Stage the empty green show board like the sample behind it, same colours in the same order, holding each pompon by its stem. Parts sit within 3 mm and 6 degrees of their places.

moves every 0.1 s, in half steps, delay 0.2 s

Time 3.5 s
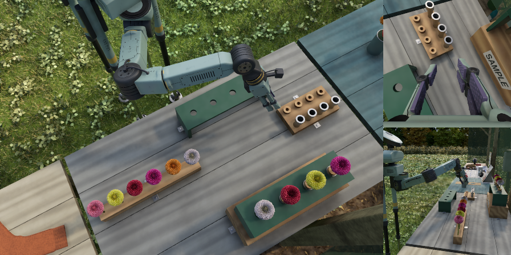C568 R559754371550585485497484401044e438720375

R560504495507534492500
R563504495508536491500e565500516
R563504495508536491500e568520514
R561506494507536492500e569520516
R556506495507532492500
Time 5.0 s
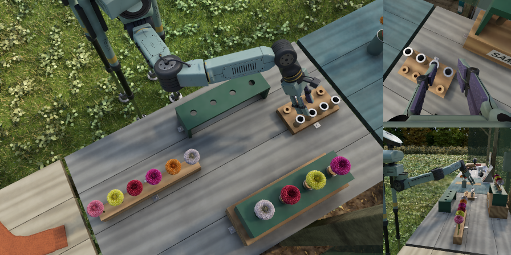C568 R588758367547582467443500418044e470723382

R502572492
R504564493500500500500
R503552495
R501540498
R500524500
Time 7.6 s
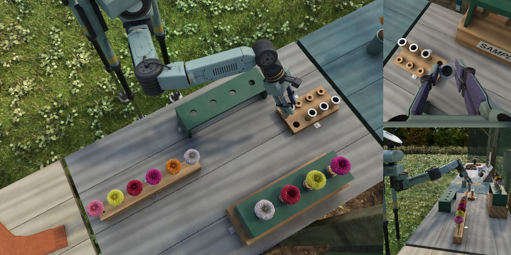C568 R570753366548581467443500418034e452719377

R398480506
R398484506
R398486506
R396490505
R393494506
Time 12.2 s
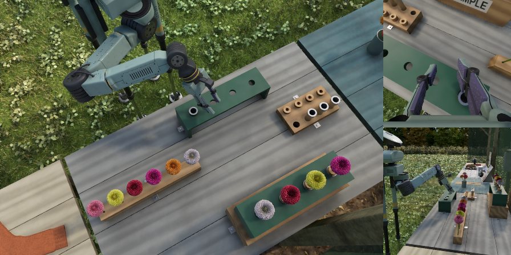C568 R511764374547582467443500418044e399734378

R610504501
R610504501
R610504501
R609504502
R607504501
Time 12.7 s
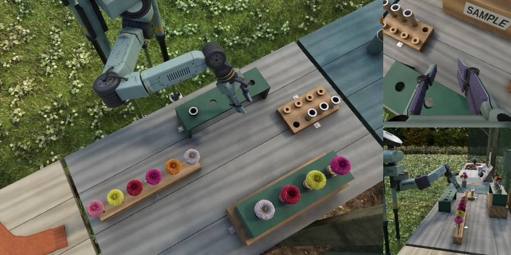C568 R540765373547582467443500418044e428729372

R608504500498500496500
R608504500
R607504501
R607504501
R608506500
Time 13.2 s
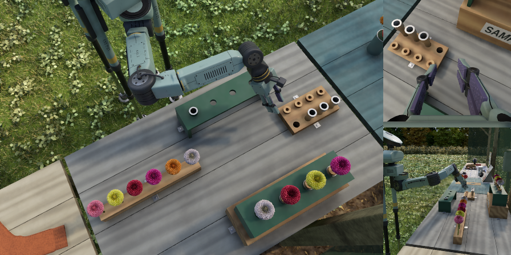C568 R567766373547582467443500418044e451728374

R607510499
R600516497
R576532495
R542556492
R515562490
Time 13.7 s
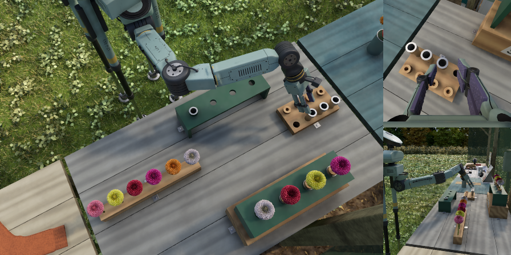C568 R598768373547582467443500418044e481732385

R502552492
R499532497
hold
R500504500
R500502500
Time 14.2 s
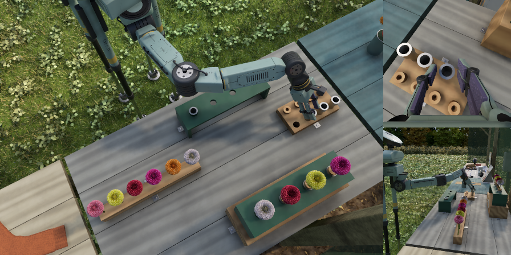C568 R602780372548581467443500418044e482738385

hold
hold
R500500500500500500480
hold
hold
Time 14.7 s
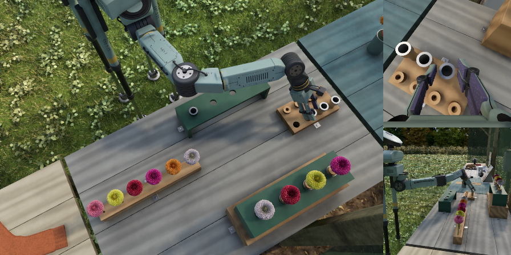C568 R602781372548581467443500418044e482738385

hold
hold
hold
hold
hold
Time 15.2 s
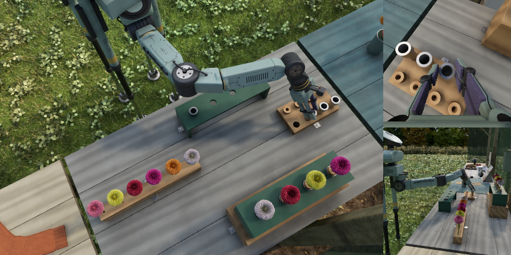C568 R602781372548581467443500418034e482738385

R500494500
R500470500
R500440500
R493418501
R483410502
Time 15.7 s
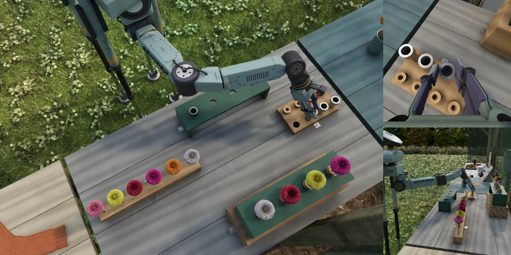C568 R602776372548581467443500418034e482737385

R456422505
R429438508
R408458508e422480463
R396472510
R393482510
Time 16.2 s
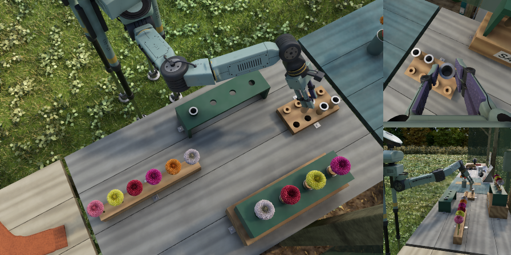C568 R590756373548581466443500418034e475726384

R395482511
R393484510
R394486509
R393488510
R392492512
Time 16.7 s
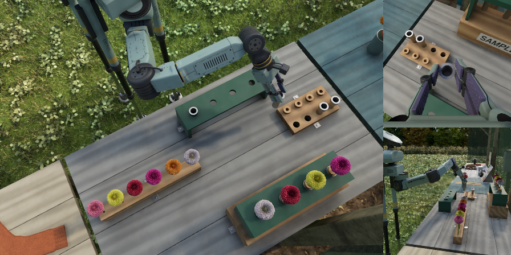C568 R561751377549581466443500418034e449722375

R390498511
R390500511
R395504511
R393508510
R393510510
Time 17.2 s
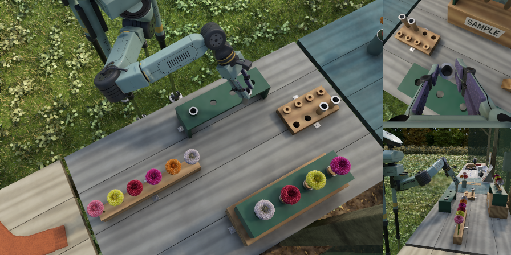C568 R529749381548581466443500418034e417724375

R399510511
R422516508e428538517
R444522505
R473516503
R490506501
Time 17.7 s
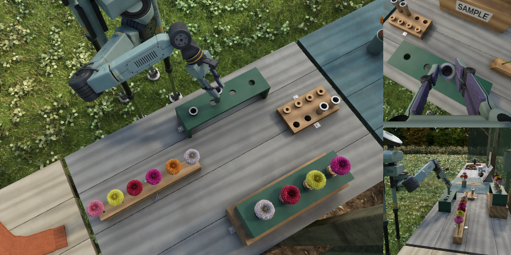C568 R507752384548581466443500418034e397731379

hold
hold
R502514501
R502528501
R500542500
R500550500
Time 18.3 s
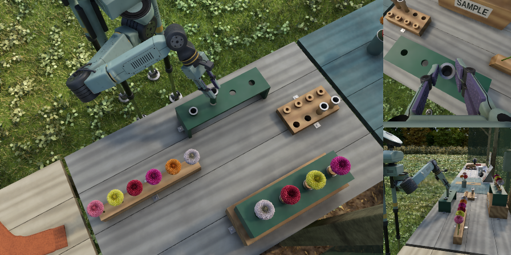C568 R505756384548581467443500418034e394735380

R500558500
R500560500
R500550500
R500534500
R500518500
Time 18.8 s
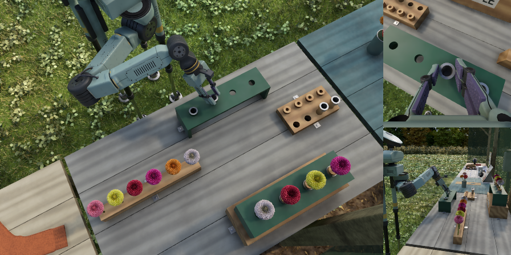C568 R505770384548581467443500418034e391743380

hold
hold
R500500500500500500510
hold
hold
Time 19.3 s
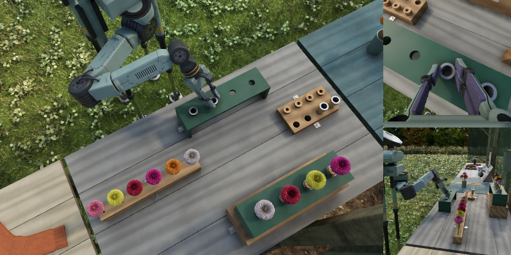C568 R505774384548581467443500418034e391744380

hold
R500496500
R499472502
R508448502
R540450502
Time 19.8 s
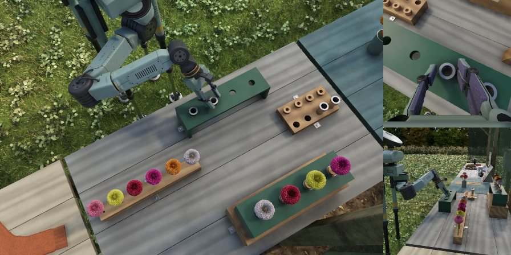C568 R505773384548581467443500418044e391743380

R578470501
R600488497
R609498498
R612504497
R610504496
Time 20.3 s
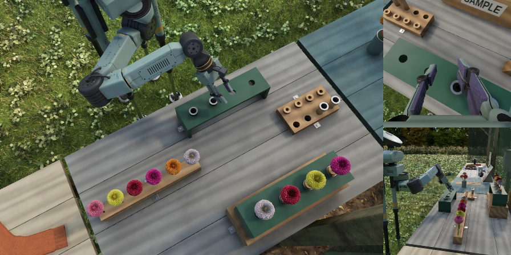C568 R519764384548581467443500418044e407734375

R614504498
R612504497
R612504497
R612504497
R613504495
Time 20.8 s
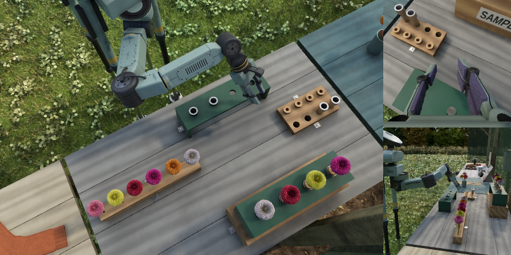C568 R550765383547582467443500418044e437729372

R615504496
R610506496
R610506496
R613504495
R612506497
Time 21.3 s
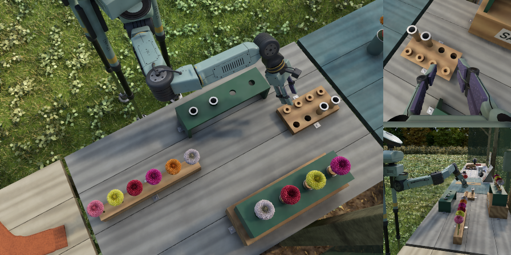C568 R580766381547582467443500418044e465729378

R609512495
R598520494
R565542491
R531562490
R509562489
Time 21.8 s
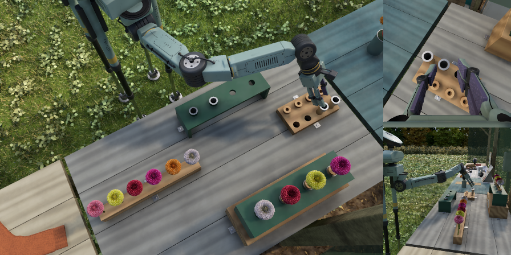C568 R610768380547582467443500418044e492733393

R503546495
R500524500
hold
hold
hold
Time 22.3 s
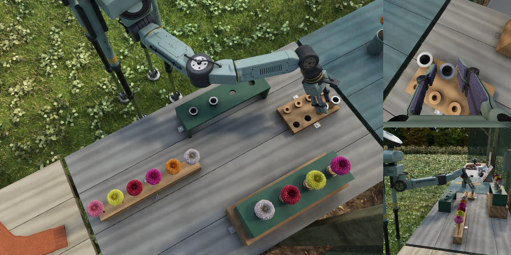C568 R614781379548581467443500418044e494740394

R500500500500500500480
hold
hold
hold
hold
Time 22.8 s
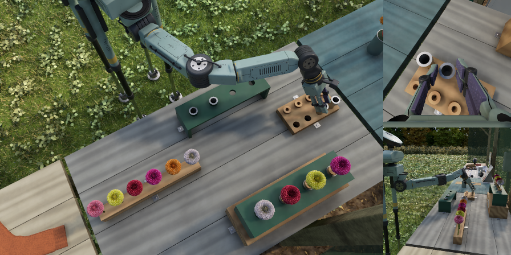C568 R614781379548581467443500418035e494740394

hold
R500494500
R500468500
R498438499
R490414501
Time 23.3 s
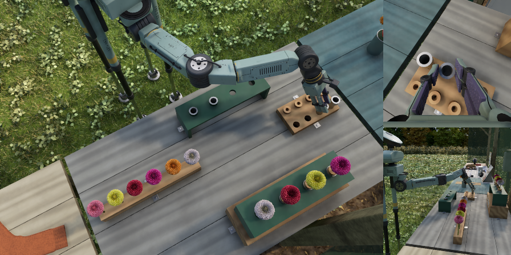C568 R614780379548581467443500418034e494739394

R479406504
R449418508
R421438513
R402458515
R396474517e413486446
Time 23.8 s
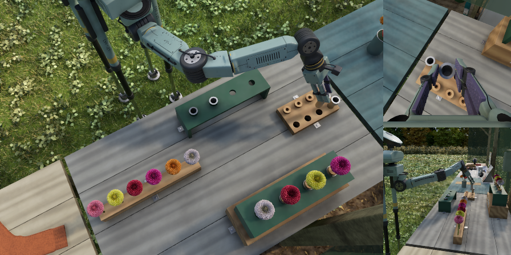C568 R606758380548581466443500418034e491729394

R393480517
R389482517
R386484518
R388488519
R391492518
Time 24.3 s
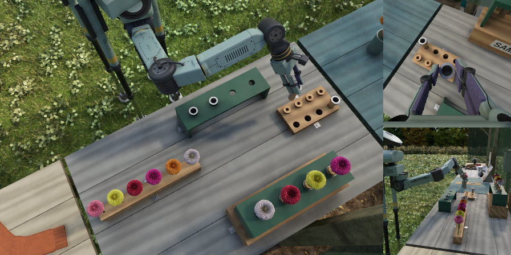C568 R574750386549580466443500418034e461723378

R391498518
R389502517
R386506518
R389510517
R393512517
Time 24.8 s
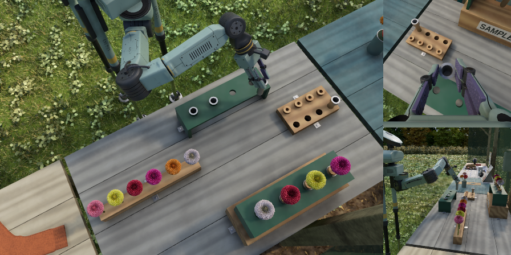C568 R544749391549581466443500418034e435722374

R416518514
R444522509
R472518505
hold
hold
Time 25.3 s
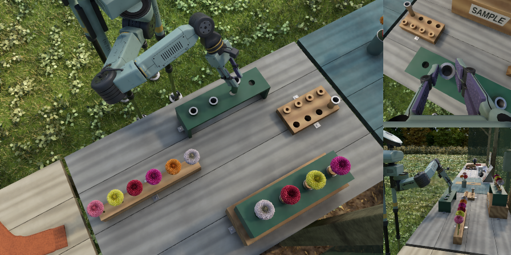C568 R525753394548581466443500418034e418726374

hold
R501512503
R501528503
R499542502e499528493
R500552500e498532492
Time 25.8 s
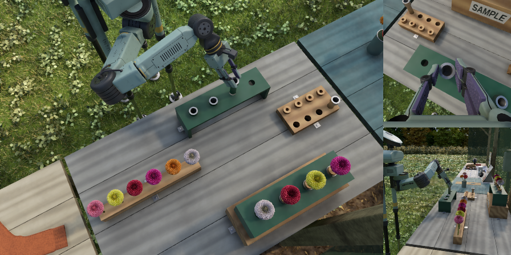C568 R525755395548581467443500418034e418727374

R500558500
R500562500
R500550500
R500536500
R499516502
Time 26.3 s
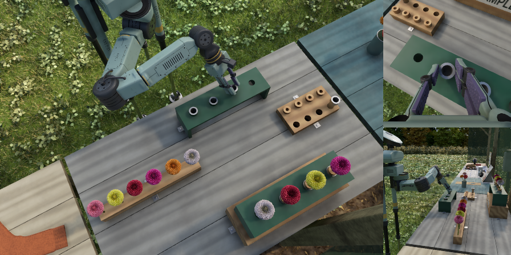C568 R525771395548581467443500418034e417735372

R499504502
R500500500
hold
R500500500500500500510
hold
hold
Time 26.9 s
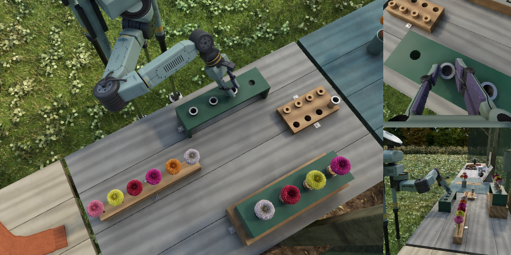C568 R525774395548581467443500418034e417736372

hold
R500496500
R500474500
R506450501
R536450502
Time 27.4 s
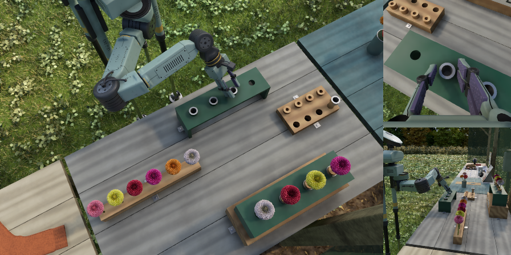C568 R525773395548581467443500418044e417736372

R570466498
R591486494
R602498491
R606504491
R608504492
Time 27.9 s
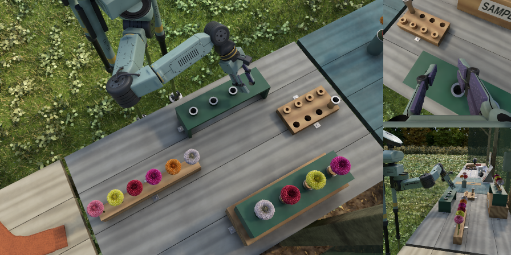C568 R543764394548581467443500418044e435729372

R608504492
R608504492
R608506492
R608506492
R606504491
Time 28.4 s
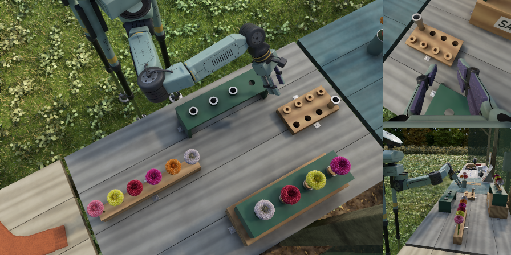C568 R570765391547582467443500418044e456728375

R603504492
R606504491
R606506491
R608506492
R608506492
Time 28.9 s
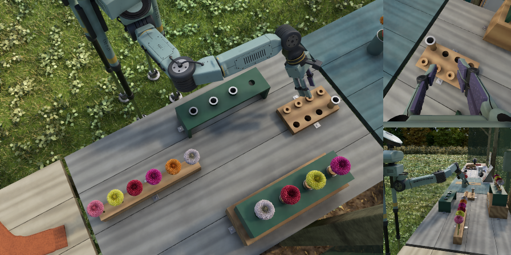C568 R598766389547582467443500418044e481730386

R602514491
R589524489
R560544488
R525560489
R506556490
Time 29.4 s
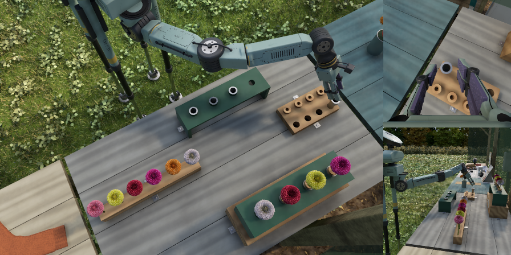C568 R625771387547582467443500418044e507736410

R502542497
R500522500
R500508500
hold
R500502500
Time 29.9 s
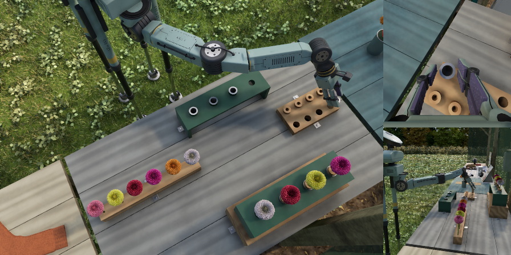C568 R626780385548581467443500418044e507741408

hold
hold
R500500500500498500480
hold
hold
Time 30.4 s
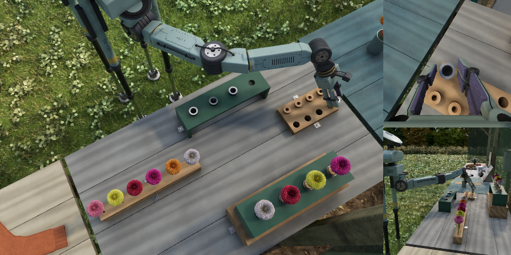C568 R626781385548581467443500418044e507741408

hold
hold
hold
hold
hold
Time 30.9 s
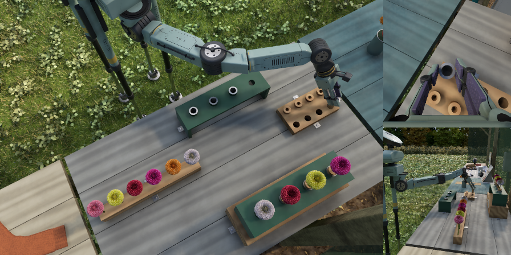C568 R626781385548581467444500417034e507741408

R500484500
R500456500
R497426501
R491412504
R473414507
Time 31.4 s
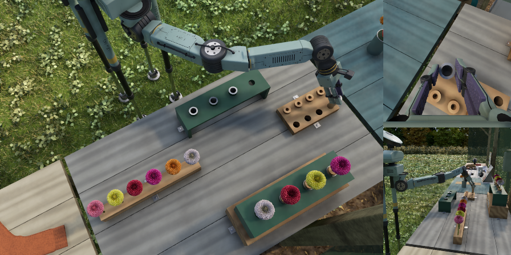C568 R626774385548581467444500417034e507739409

R446424510
R422442515
R406462520500500500500
R399478523e417480427
R397480524e420484438
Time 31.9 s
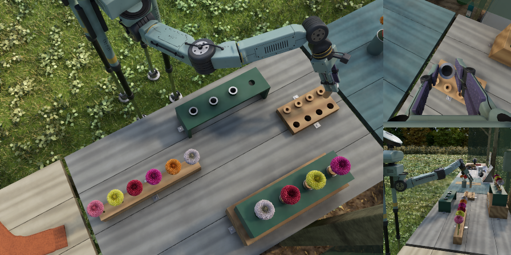C568 R613755389549580466444500417034e498727401

R396482521e421482448
R395484523e422482455
R397490524e423486461
R397494524e426492465
R394500525
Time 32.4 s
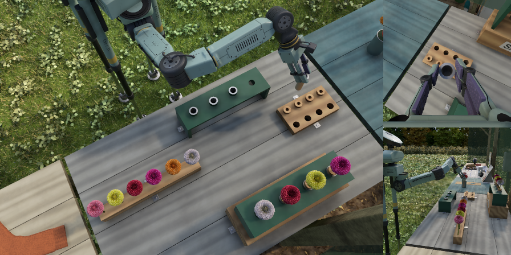C568 R585749395549580466444500417034e475722385

R395504523
R395508523
R395512523
R410516520
R434522515
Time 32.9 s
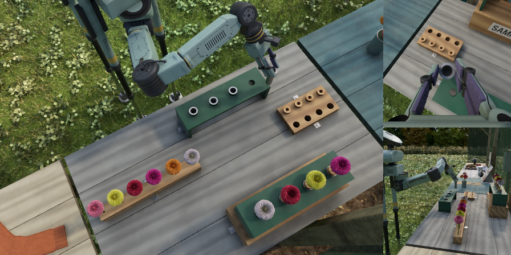C568 R557750402549580466444500417034e454720377

R462520510
R484510504
hold
hold
hold
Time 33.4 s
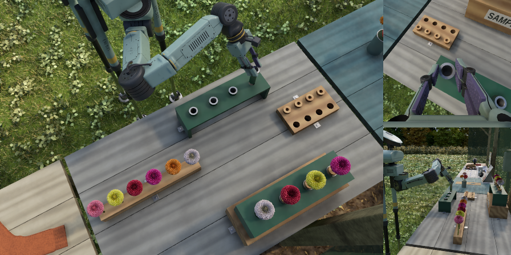C568 R545753405549581466443500417034e443722374

R502514501
R502530501
R500544500
R497550501
R500558500
R500562500
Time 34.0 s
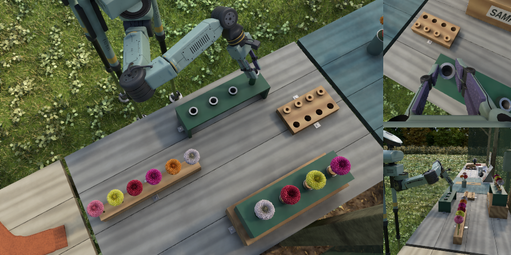C568 R545760405549581466443500418034e443725373

R500550500
R499536502
R499518502
hold
hold
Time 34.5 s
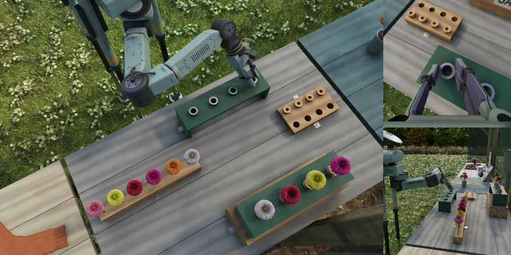C568 R545774405549581467444500417034e443730372

R500500500500502500510
R500500500500502500508
hold
hold
R500486500
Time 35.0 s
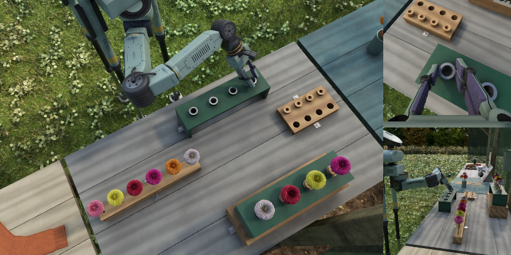C568 R545774406548581466443500418038e443730372

R499460502
R516452493
R545464473502498501500
R569486456
R581504447501500503500
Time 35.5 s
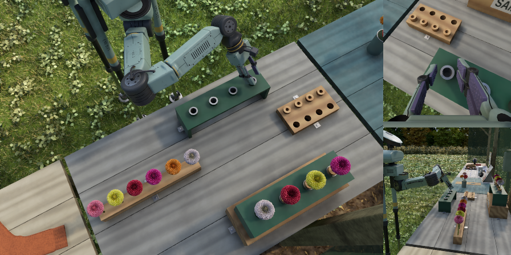C568 R547766404548581466443500418042e445727373

R585514445501502503500
R586516446502500501500
R585520445502500501500
R578528448
R563544458
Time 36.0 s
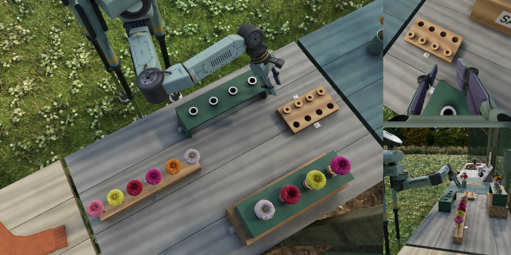C568 R569768390546583468443500418042e460730376

R539560472498500499500
R519570483
R508572491
R502564497
R501548498
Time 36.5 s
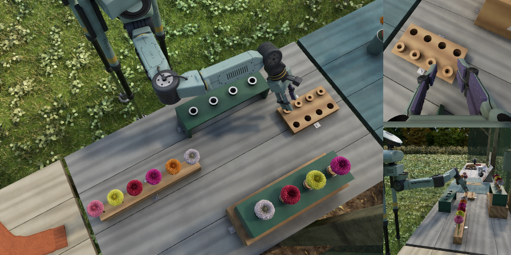C568 R581780381545583468443500418042e466737377

R500532500
R500512500
hold
hold
R500500500502500501478
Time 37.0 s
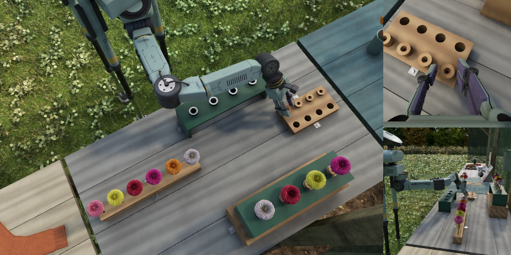C568 R581791381546583468443500418042e466742376

hold
R500500500500500500500
hold
hold
hold
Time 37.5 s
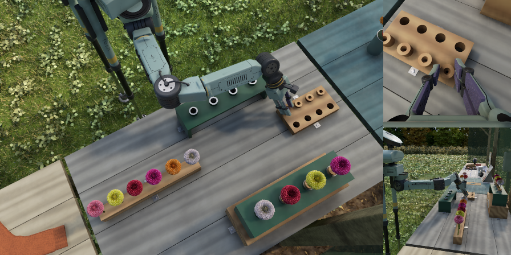C568 R581791381545583468443500418030e466742376

hold
hold
R500484500
R500456500
R494428499
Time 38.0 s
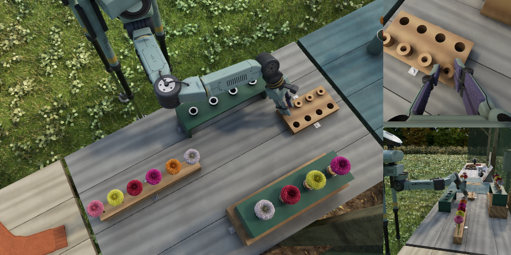C568 R581790381546583468443500418029e466742376

R482412499
R465412496
R443424495e453472489
R422440492e429480483
R405454489
